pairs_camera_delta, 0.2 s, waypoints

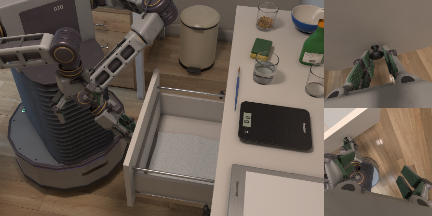R -247 2 1189, 0 70 71, -83 39 -39, 112. L -105 91 1432, 70 59 41, -19 70 -69, 33. Camera 1739, 0 -70 -71

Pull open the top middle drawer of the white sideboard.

R: position x=+0 y=+0 z=+0 rotation rx=-0.1 ry=+0.0 rz=+0.0 | L: position x=-14 y=-1 z=+1 rotation rx=+0.9 ry=+0.1 rz=+1.2 grip=-33
